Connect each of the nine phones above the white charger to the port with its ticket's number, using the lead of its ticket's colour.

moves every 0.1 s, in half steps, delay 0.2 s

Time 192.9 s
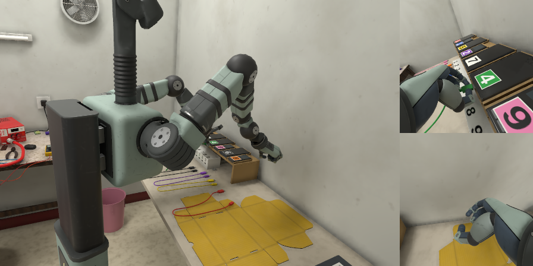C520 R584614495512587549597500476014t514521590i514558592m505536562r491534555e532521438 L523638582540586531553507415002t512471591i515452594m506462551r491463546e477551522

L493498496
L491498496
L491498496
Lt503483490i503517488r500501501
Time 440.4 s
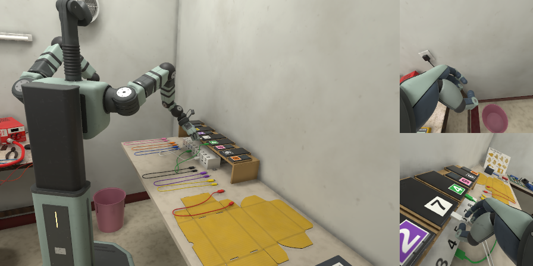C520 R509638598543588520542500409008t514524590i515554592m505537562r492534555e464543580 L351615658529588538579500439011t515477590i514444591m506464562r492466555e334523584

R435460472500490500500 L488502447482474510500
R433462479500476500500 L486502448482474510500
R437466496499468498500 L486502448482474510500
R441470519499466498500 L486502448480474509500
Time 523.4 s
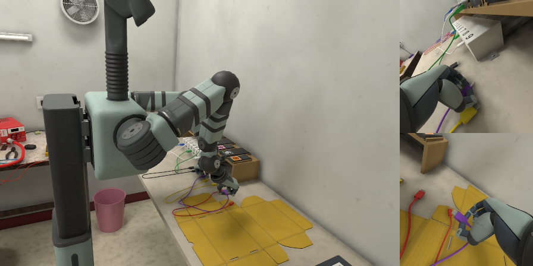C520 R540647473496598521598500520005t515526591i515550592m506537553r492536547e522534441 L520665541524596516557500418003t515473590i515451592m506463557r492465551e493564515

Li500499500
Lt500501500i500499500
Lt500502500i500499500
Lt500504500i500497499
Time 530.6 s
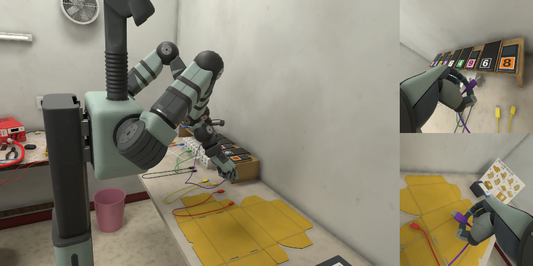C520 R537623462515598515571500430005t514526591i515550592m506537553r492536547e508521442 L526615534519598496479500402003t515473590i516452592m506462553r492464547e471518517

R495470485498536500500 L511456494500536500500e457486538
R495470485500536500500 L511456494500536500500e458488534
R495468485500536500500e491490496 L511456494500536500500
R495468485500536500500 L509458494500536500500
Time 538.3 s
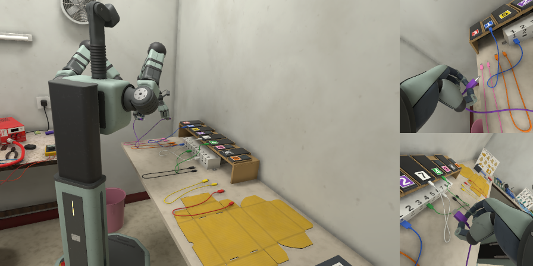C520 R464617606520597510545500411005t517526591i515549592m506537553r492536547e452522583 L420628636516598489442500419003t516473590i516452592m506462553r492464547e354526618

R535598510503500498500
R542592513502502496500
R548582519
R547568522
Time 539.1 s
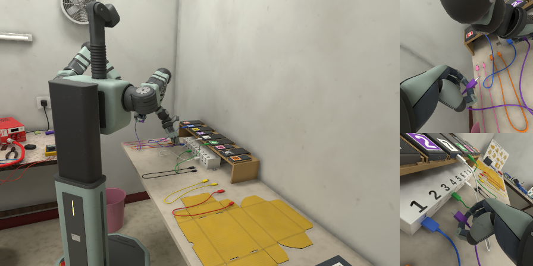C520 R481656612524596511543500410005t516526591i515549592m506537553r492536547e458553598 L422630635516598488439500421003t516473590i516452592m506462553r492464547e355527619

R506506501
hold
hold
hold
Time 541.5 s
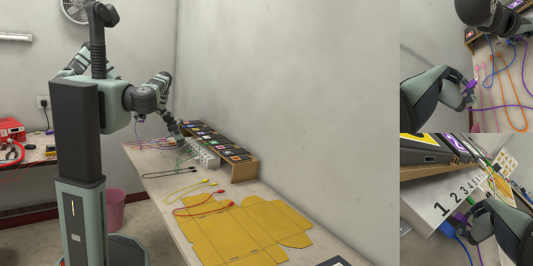C520 R487659616518598511553499415005t514526591i515550592m506537553r492536547e459556598 L422630635516598488439500421003t516473590i516452592m506462553r492464547e355527619

R503498501
R504496502496500498500
hold
R504498502502500499500
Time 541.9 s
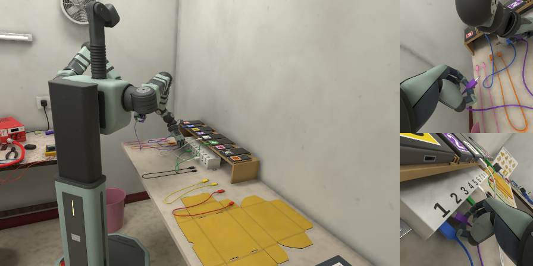C520 R487660615518598510553499415005t513526591i515550592m506537553r492536547e459557598 L422630635516598488439500421003t516473590i516452592m506462553r492464547e355527619

R506500501507500503500
R504500502507500503500
R504498502
hold
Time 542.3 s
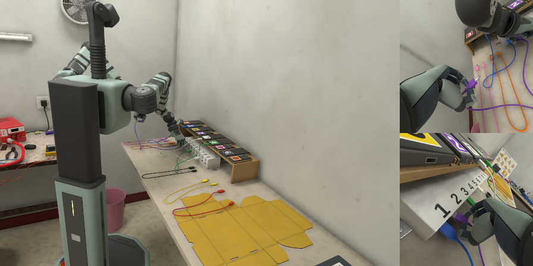C520 R488659615518598510553499415005t512526591i515550592m506537553r492536547e459557598 L421630635516598488439500421003t516473590i516452592m506462553r492464547e355527619

Rt505516492
hold
R500498500
R496498498502504499500
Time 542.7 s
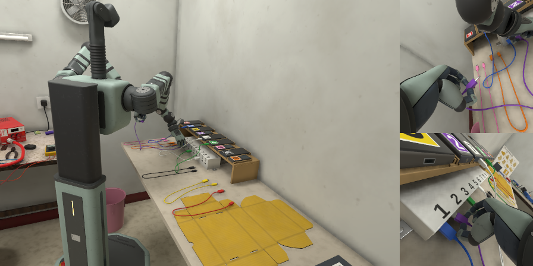C520 R488659616517598511553501415005t512526591i515550592m506537553r492536547e460556598 L422630635516598488439500421003t516473590i516452592m506462553r492464547e355527619

R492498495503508498500
R490498492504508495500
Rt502515493i503486491
Rt501510495i502490494m500501499
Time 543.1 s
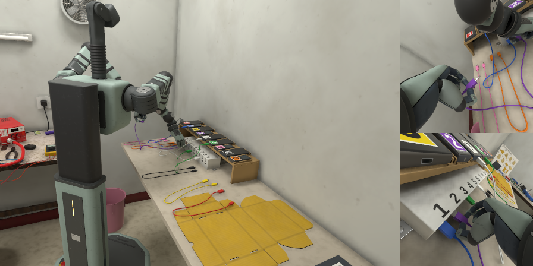C520 R487659616518598512551501414005t514526591i515550592m506537553r492536547e460556598 L422630635516598488439500421003t516473590i516452592m506462553r492464547e355527619

Rt500507497i502492496
R499500498
Ri501492495
hold
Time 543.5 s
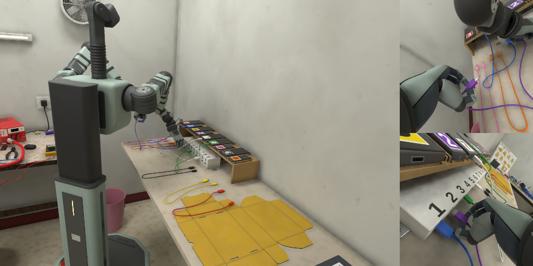C520 R486659615520597513549501413005t516526591i516549592m506538552r492536547e460556598 L422630635516598488439500421003t516473590i516452592m506462553r492464547e355527619

hold
hold
hold
hold
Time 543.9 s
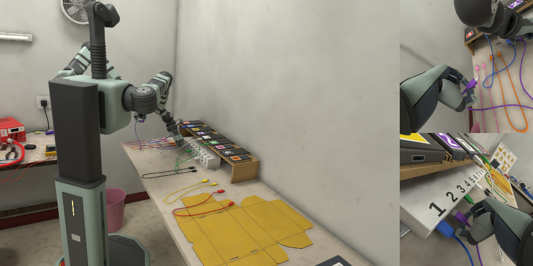C520 R486659615520597513549501413006t516525591i515549592m506538552r492536547e460556598 L422630635516598488439500421003t516473590i516452592m506462553r492464547e355527619

hold
R500498500497500499500
R498498501493500497500
R499498503493500497500
R504498502
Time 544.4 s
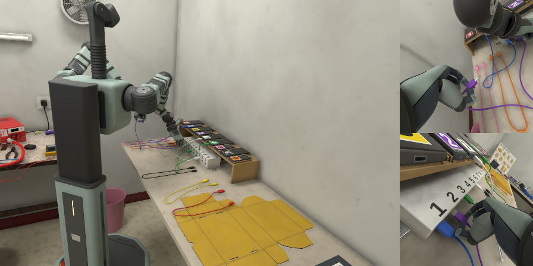C520 R486659615521597511549500413006t516525591i515549592m506538552r492536547e459557598 L422630635516598488439500421003t516473590i516452592m506462553r492464547e355527619

hold
R503498498
R503500498
hold
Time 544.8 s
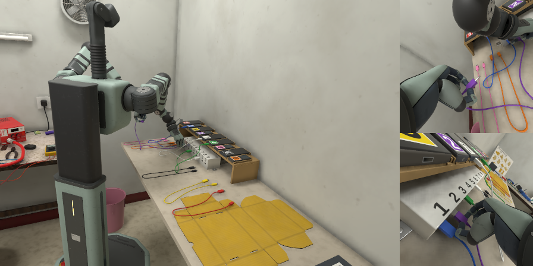C520 R486659616522597509549497413006t516525591i515549592m506538552r492536547e457558599 L422630635516598488439500421003t516473590i516452592m506462553r492464547e355527619

Rt500509496m500500501
R503500498t500511495i502490494
Rt500513494i502489493
R503502498t501514493i502488492
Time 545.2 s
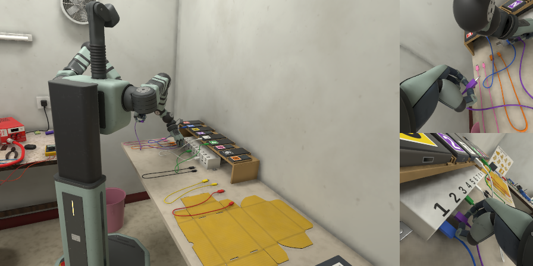C520 R487659616522597509549497413006t515525591i515549592m506538552r492536547e457558599 L422630635516598488439500421003t516473590i516452592m506462553r492464547e355527619

Rt502516492i503486491
R504498500t502517491i502485490
R502498499
hold
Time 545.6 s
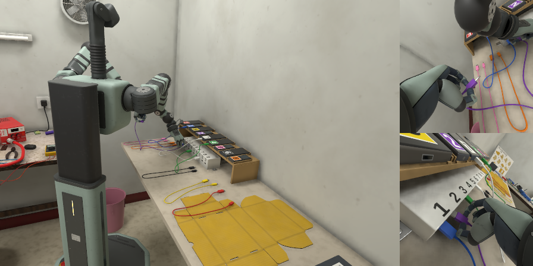C520 R487660616522597509549497413005t513526591i518549592m506538553r492536547e458559599 L422630635516598488439500421003t516473590i516452592m506462553r492464547e355527619

R498500497t504517491
hold
hold
hold
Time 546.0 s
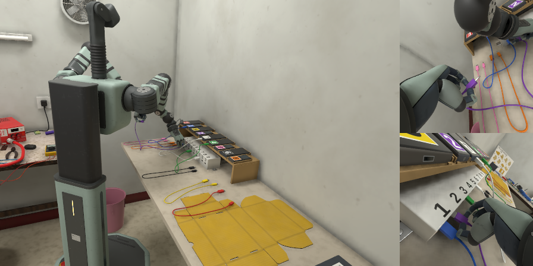C520 R487660616522597509549497413005t513526591i517550592m506538553r492536547e458559599 L422630635516598488439500421003t516473590i516452592m506462553r492464547e355527619

hold
hold
hold
R499496498502508496500 Lt500494497
R496496498503514491500
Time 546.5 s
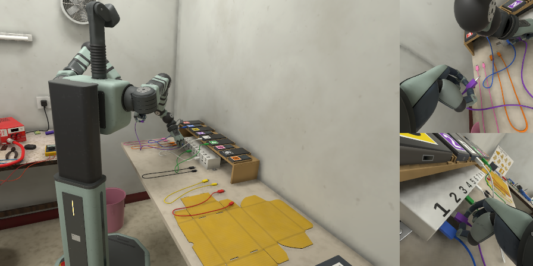C520 R487660616522597509549497413005t514526591i517550592m506538553r492536547e458559599 L422630635516598488439500421003t516473590i516452592m506462553r492464547e355527619

hold
R500498500
Rt504517491
R503500498
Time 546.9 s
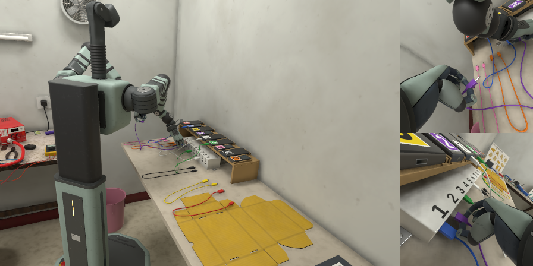C520 R487659616526596509543497410005t514526591i517550592m506538553r492536547e457560599 L422630635516598488439500421003t516473590i516452591m506462553r492464547e355527619

hold
R503500498
R505500497
hold
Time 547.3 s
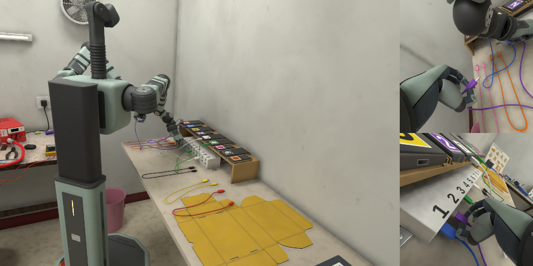C520 R487659616526596509543497410005t515526591i517550592m506538553r492536547e457560599 L421630635516598488439500421003t516473590i516452591m506462553r492464547e355527619

R505502497
hold
R506500498
hold
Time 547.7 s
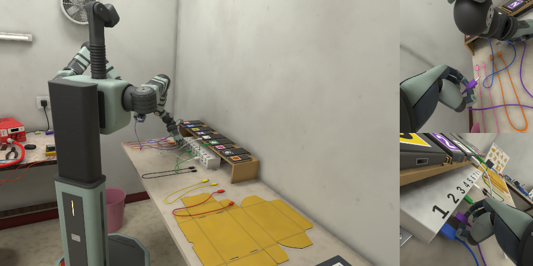C520 R487660616526596509544497410005t515526591i517550592m506538553r492536547e457560599 L421630635516598488439500421003t516473590i516452591m506462553r492464547e355527619

R508498502496502498500
R508498502495500496500
R509498503502500499500
R510500501508500505500
R510500501
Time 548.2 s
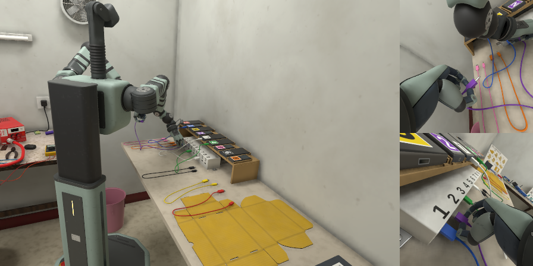C520 R487660616527596507543494410005t514526591i516550592m506538553r492536547e455562599 L421630635516598488439501421003t516473590i516452591m506462553r492464547e355527619

R508500502503502501500
R508498502
hold
Rt505517491i502485490
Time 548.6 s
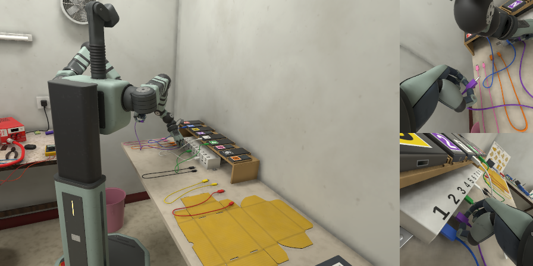C520 R487660616525596510543498410005t514526591i516550592m506538553r492536547e458560599 L421630635516598488439501421003t516473590i516452591m506462553r492464547e355527619

hold
hold
hold
hold
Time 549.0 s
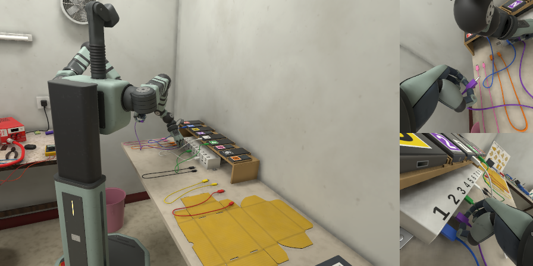C520 R487660616525596510543498410005t513526591i516550592m506538553r492536547e458560599 L421630635516598488439500421003t516473590i516452591m506462553r492464547e355527619

hold
R504500500
R501500497
R498500497499498503500
R498500497497496507500
